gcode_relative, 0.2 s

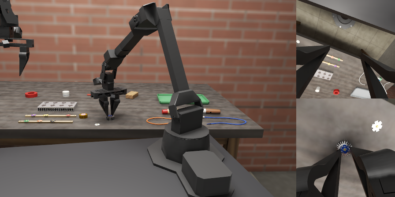R 452 -277 27, 1 2 -100, -43 90 1, 19. L 290 39 238, -5 4 -100, -3 100 4, 66. Camera -535 -228 392, 94 -20 -29, -20 -98 3

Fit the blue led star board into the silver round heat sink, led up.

T1 G91 G1 X0.3 Y1.3 Z-0.2 A0.2 B-0.1 C0.1 S34.0
